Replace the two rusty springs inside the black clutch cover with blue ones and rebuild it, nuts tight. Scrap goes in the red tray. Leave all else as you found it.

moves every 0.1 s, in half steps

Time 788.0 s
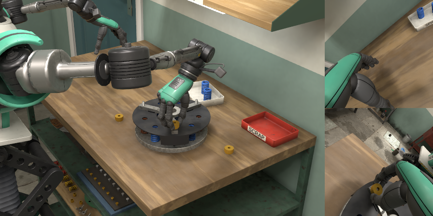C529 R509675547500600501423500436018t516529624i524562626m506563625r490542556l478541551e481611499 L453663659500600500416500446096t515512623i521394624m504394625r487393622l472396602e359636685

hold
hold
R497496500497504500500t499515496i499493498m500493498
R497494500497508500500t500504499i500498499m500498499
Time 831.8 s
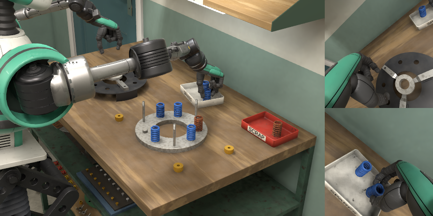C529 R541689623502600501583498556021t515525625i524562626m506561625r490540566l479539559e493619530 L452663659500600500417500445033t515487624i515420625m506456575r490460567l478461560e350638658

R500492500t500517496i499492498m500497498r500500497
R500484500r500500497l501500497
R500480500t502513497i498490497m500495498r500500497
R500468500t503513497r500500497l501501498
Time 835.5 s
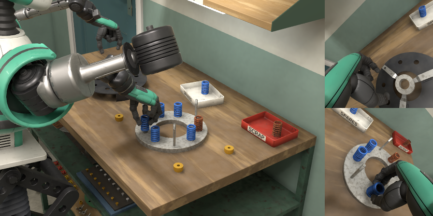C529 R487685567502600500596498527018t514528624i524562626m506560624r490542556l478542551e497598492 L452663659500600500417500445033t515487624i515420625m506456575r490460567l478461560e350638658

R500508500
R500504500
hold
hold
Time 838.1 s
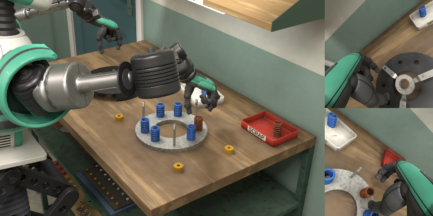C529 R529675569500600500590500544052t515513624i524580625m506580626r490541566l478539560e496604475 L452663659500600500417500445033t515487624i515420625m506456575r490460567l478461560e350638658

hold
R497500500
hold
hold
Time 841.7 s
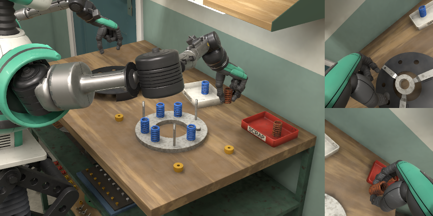C529 R554667573499600500587501549020t515526624i524562625m506561626r490543556l478542551e498607482 L452663659500600500417500445033t515487624i515420625m506456575r490460567l478461560e350638658

R626502523502494499500e513520576
R622514521502494499500e511532586
R613528520500494497500e506544595
R584554514500494497500e503554582
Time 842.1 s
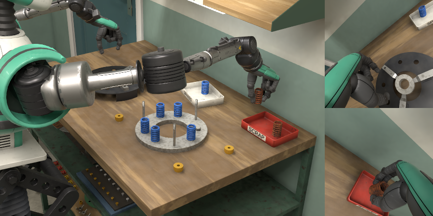C529 R578670577499600500585501553020t515526624i524562625m506561626r490543556l478542551e501613499 L452663659500600500417500445033t515487624i515420625m506456575r490460567l478461560e350638658

R553570512
R525572505500496497500
R508562501
R502536499
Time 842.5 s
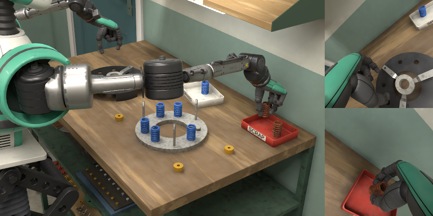C529 R583683578499600500583501555020t515526624i524562625m506561626r490543556l478542551e501622508 L452663659500600500417500445033t515487624i515420625m506456575r490460567l478461560e350637658

hold
Rt501513497i499495498m500493497
Rt500512497
Rt500513497
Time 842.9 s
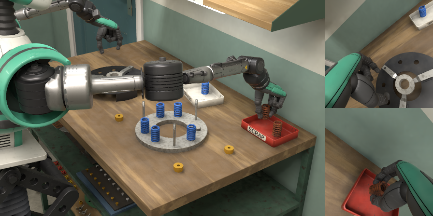C529 R583684578500600500584500555020t515526624i524562625m506561626r490543556l478542551e501623508 L452663659500600500417500445033t515487624i515420625m506456575r490460567l478461560e350637658

R499504498t501516496i499494498m500491497
R500514497
R499524496
R500528497
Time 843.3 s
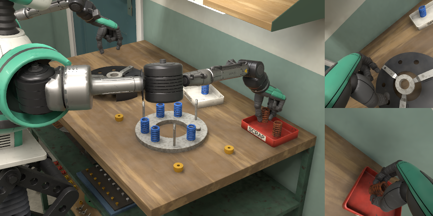C529 R582688577500600500584500555020t516526624i524562625m507561626r490543556l478542551e501625508 L452663659500600500417500445033t515487624i515420625m506456575r490460567l478461560e350637658

R499524498
R499518498
R498512501
R500510500
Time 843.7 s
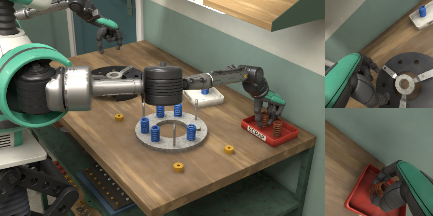C529 R583691577500600500584500555020t516526624i524562625m507561626r490543556l478542551e500627508 L452663659500600500417500445033t515487624i515420625m506456575r490460567l478461560e350637658

R498508501
hold
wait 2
R500496500t500508498i499497499m499495498
Rt500501500i500499500m500499500
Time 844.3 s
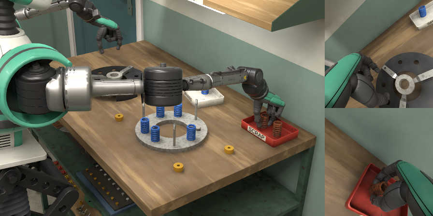C529 R582692577500600500584500555020t516526624i524562625m507561626r490543556l478542551e500627509 L452663659500600500417500445033t515487624i515420625m506456575r490460567l478461560e350637658

R500494500t500499500i500501500m500501500
R499492498t500499500i500502500m500502500
R499486498t500498500i500503500m500502500
R500480500t500498500i500503500m500503500
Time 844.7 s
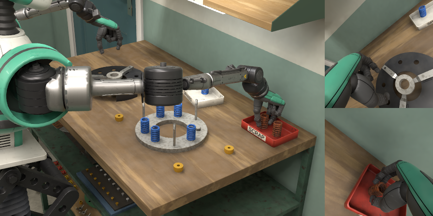C529 R582691577500600500584500555025t515524625i524564625m506564627r490543556l478542551e500627508 L452663659500600500417500445033t515487624i515420625m506456575r490460567l478461560e350637658

R500462500t500493500i500509500m500511499r500500503l500499501
R497442503t500488500i500513500m500515499r500499503l501498505e503466492
R486426517503498497500i500513500m500514499r500498507l500499504e504454489
R469426540505498496500t500495500r500499504l500499503
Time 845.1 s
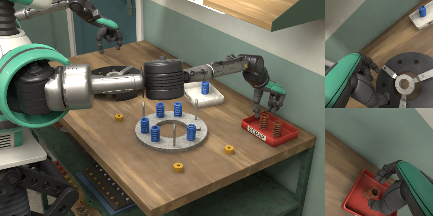C529 R582681579501600501583499555048t515514625i524577625m507578626r490541560l479540555e501621506 L452663659500600500417500445033t515487624i515420625m506456575r490460567l478461560e350638658

R446448571505496493500l500500502
R428478597505496493500r500500502
R420498609505494493500l500500502
R422500611505496493500r500500502e485486553
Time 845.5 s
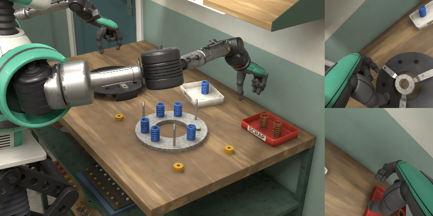C529 R569674596505600504582493558052t515513625i524580625m507581626r490541563l478540557e500616510 L452663659500600500417500445033t515487624i515420625m506456575r490460567l478461560e350637658

R420500609505496493500r500500502l500500502e482486561
R417498609506494492500r500500502e478488567
R419498608506494492500l501500501
R422496608506496492500r500499501
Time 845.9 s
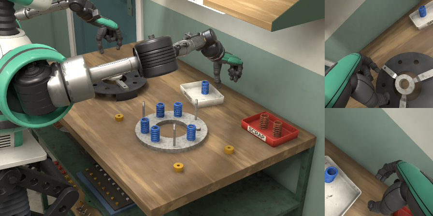C529 R554674619510599508579487560052t515513625i524580625m507581626r490541565l478540559e496614523 L452663659500600500417500445033t515487624i515420625m506456575r490460567l478461560e350638658

R427502598505496493500l501499501
R436506585505496493500
R456522559505496496500
R475532535503498497500e479516531
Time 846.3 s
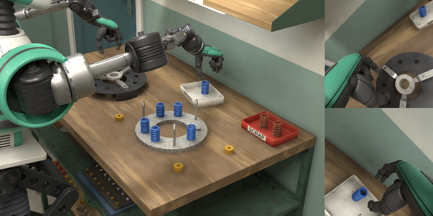C529 R541676636514598511577482562052t515513625i524580625m507581626r490540566l479539560e489617536 L452663659500600500417500445033t515487624i515420625m506456575r490460567l478461560e350638658

R491526514
hold
hold
hold
hold
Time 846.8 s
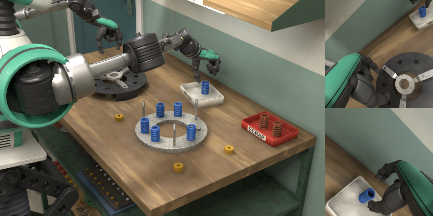C529 R540679638514598512577482562052t515513625i524580625m507581626r490540566l479539560e488618538 L452663659500600500417500445033t515487624i515420625m506456575r490460567l478461560e350638658

R502514499t500503500i500497500m500497500
R502530499t500505500i500495500m500494500
R500540497t500505500
R500538497t500505500i500495500m500494500
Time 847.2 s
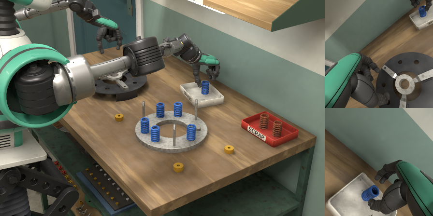C529 R540685638514598511577482562043t515517625i524575625m507575626r490540566l479539560e488621538 L452663659500600500417500445033t515487624i515420625m506456575r490460567l478461560e350638658

R499530498t500505500i500495500m500494500
R500520500t500505500i500495500m500494500
R500510500t500505500i500495500m500494500
Rt500505500i500495500m500494500
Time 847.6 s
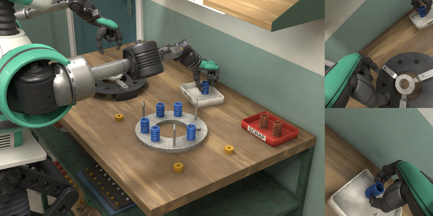C529 R540689638514598512577482562030t516523625i524569625m507568626r490540566l479539560e488624539 L452663659500600500417500445033t515487624i515420625m506456575r490460567l478461560e350638658

Rt500505500i500495500m500494500
Rt499506500i500495500m500494500
Rt499506500i500495500m500494500
Rt500501499i500497500m500499499
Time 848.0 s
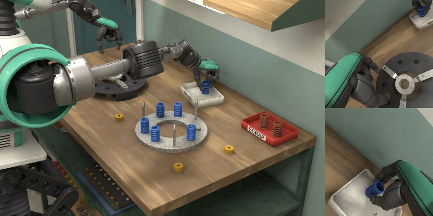C529 R540689638514598512577482562021t515527625i524564626m507562626r490540566l479539560e488624539 L452663659500600500417500445033t515487624i515420625m506456575r490460567l478461560e350638658

Rt501507498i499497499m499496498l500500499
Rt502514496i499495498m499494497r500500497l500500498
Rt502520494i498493497m499492496l501500497
Rt502518495i499492498m500493497r500500497
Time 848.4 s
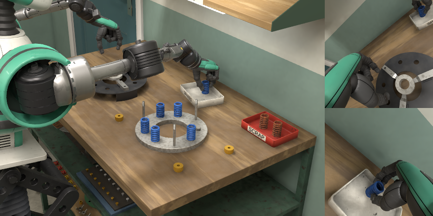C529 R540689638514598511577482562019t515529624i524564625m506561625r490540564l479539557e488624539 L452663659500600500417500445033t515487624i515420625m506456575r490460567l478461560e350638658

Ri499491498m500492497r500500497l501501497
Rt501517495r500500497
Rr500500497l500500498
R500498500i498491497r500500497l500500498
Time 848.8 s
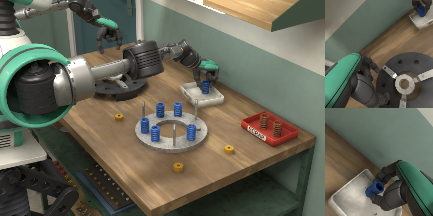C529 R540689638514598512577482562018t515529624i524564626m506561625r490540560l479539554e488624539 L452663659500600500417500445033t515487624i515420625m506456575r490460567l478461560e350638658

hold
Rr500501497l500501498
R499498498
hold
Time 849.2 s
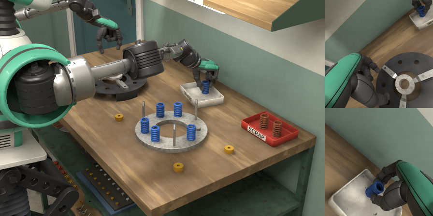C529 R540689638514598512577482562018t515529624i524564625m506561625r491540557l479540552e488624539 L452663659500600500417500445033t515487624i515420625m506456575r490460567l478461560e350638658

Rm500493497r499501499l500501499
R500496500
R500490500
R500484500r500502499l500501499
R500480500
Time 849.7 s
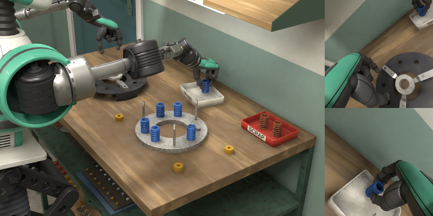C529 R540687638514598511577482562019t515529624i524564625m506561625r490542556l478541551e488623539 L452663659500600500417500445033t515487624i515420625m506456575r490460567l478461560e350638658

R500468500
R500448500
R499424493e508454485
R497406484500504500500e509438476
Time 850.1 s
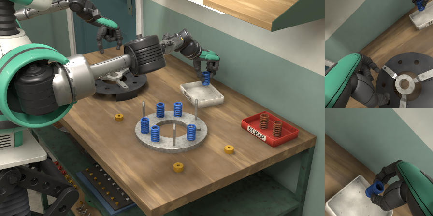C529 R540678638514598512576482562019t515529624i524564625m506561625r490543556l478542551e489618537 L452663659500600500417500445033t515487624i515420625m506456575r490460567l478461560e350638658

R494406457500506500500
R488422420500508500500
R486448387500508500500
R482476370498508501500e531446375
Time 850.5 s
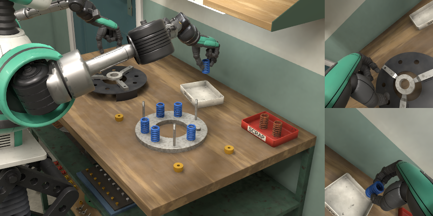C529 R538662624516598511579481558018t515529624i524564625m506561625r490543556l478542551e494604521 L452663659500600500417500445033t515487624i515420625m506456575r490460567l478461560e350638658

R479494364500506503500e524464373
R478502362500506503500e514474371
R478502362498508501500
R477500364498508501500
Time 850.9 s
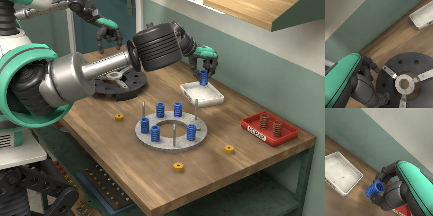C529 R533661597516598511582480554018t515529624i524564625m506561625r490543556l478542551e497598495 L452663659500600500417500445033t515487624i515420625m506456575r490460567l478461560e350638658

R478508365498508501500
R478518368498506504500e486536371
R482542394497506503500e488550401
R489570435498506501500e496546447
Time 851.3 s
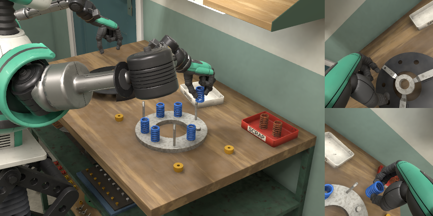C529 R529664572516598510585481550018t515529624i524564625m506561625r490543556l478542551e494604471 L452663659500600500417500445033t515487624i515420625m506456575r490460567l478461560e350637658

R493588471e506542489
R498576491e511536504
R499554498e507534502
R500524500
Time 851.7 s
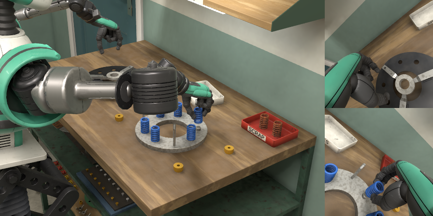C529 R528680569516598509585482549018t515529624i524564625m506561625r490543556l478542551e496611470 L452664659500600500417500445033t515487624i515420625m506456575r490460567l478461560e350638658

R500504500
hold
hold
R502502499
